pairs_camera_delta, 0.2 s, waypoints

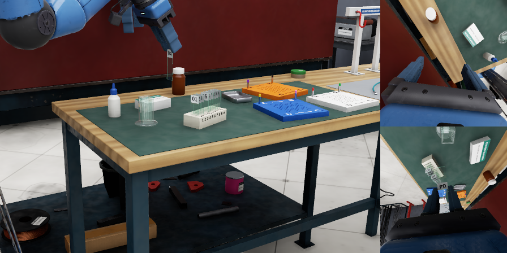R -46 -198 1190, 41 73 55, -58 -25 77, 24. L -167 -298 1447, 6 94 34, -18 35 -92, 94. Camera 1230, 1 -95 -30

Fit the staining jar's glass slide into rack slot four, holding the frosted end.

R: position x=+41 y=+3 z=-2 rotation rx=+0.4 ry=-8.0 rz=-2.9 grip=-4 | L: position x=+0 y=+0 z=+0
